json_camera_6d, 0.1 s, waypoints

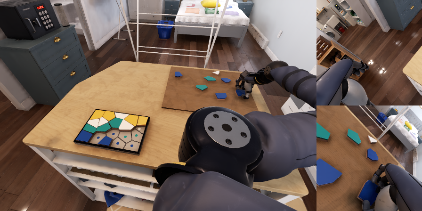R 418 -60 757, 0 72 69, -4 -69 72, 28, tips 17 17 107, 16 77 108, 6 44 67, -10 40 60, -21 40 54. L -486 53 324, -1 72 70, 88 34 -34, 96, tips 15 12 123, 21 -106 124, 4 -106 125, -13 -107 122, -28 -104 102. Base. Head -61 44. Camera 496, 0 -72 -70
{"right": {"position": [0.418, -0.060, 0.757], "rotation": [-0.999, 0.030, -0.030, -0.042, -0.692, 0.721], "gripper": 0.028, "thumb": [0.017, 0.017, 0.107], "index": [0.016, 0.077, 0.108], "middle": [0.006, 0.044, 0.067], "ring": [-0.010, 0.040, 0.060], "little": [-0.021, 0.040, 0.054]}, "left": {"position": [-0.486, 0.053, 0.324], "rotation": [0.479, -0.610, 0.631, 0.878, 0.338, -0.340], "gripper": 0.096, "thumb": [0.015, 0.012, 0.123], "index": [0.021, -0.106, 0.124], "middle": [0.004, -0.106, 0.125], "ring": [-0.013, -0.107, 0.122], "little": [-0.028, -0.104, 0.102]}, "base": [0.000, 0.000, 0.000], "head": [-1.067, 0.772]}

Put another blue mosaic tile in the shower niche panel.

{"right": {"position": [0.418, -0.071, 0.747], "rotation": [-0.999, 0.028, -0.030, -0.041, -0.693, 0.720], "gripper": 0.014, "thumb": [0.016, 0.025, 0.105], "index": [0.017, 0.068, 0.106], "middle": [0.006, 0.044, 0.063], "ring": [-0.010, 0.041, 0.057], "little": [-0.021, 0.041, 0.052]}, "left": {"position": [-0.487, 0.052, 0.324], "rotation": [0.479, -0.610, 0.631, 0.878, 0.338, -0.340], "gripper": 0.096, "thumb": [0.015, 0.012, 0.123], "index": [0.021, -0.106, 0.124], "middle": [0.004, -0.106, 0.125], "ring": [-0.013, -0.107, 0.122], "little": [-0.028, -0.104, 0.102]}, "base": [0.000, 0.000, 0.000], "head": [-1.065, 0.772]}
